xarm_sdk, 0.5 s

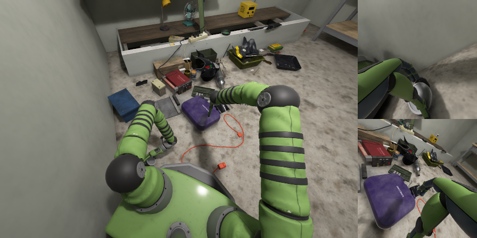R 717 79 348, 0 0 -100, 100 0 0, 118, tips 15 -28 141, 23 110 144, 6 110 144. L 258 389 37, -44 26 -86, 74 -43 -51, 82, tips 16 8 143, 23 -88 143, 6 -89 144. Camera 38 32 1129, 52 24 -82, 42 -91 0
right.set_servo_cartesian([717.3, 79.0, 347.5, -179.9, 0.1, 90.0])
right.set_gripper_position(850)
right.move_thumb(15.1, -27.7, 140.8)
right.move_index(23.2, 110.2, 143.8)
right.move_middle(6.2, 110.4, 143.8)
left.set_servo_cartesian([257.8, 389.4, 37.3, -149.2, 0.2, 59.8])
left.set_gripper_position(590)
left.move_thumb(15.7, 8.0, 143.3)
left.move_index(22.9, -88.4, 143.5)
left.move_middle(5.8, -89.5, 143.8)

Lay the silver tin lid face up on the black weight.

right.set_servo_cartesian([717.4, 78.9, 347.5, -179.9, 0.0, 90.0])
left.set_servo_cartesian([252.0, 393.5, 38.0, -149.1, 0.2, 59.8])
left.set_gripper_position(630)
left.move_thumb(14.1, 12.1, 142.2)
left.move_index(22.8, -89.4, 143.5)
left.move_middle(5.8, -90.4, 143.8)
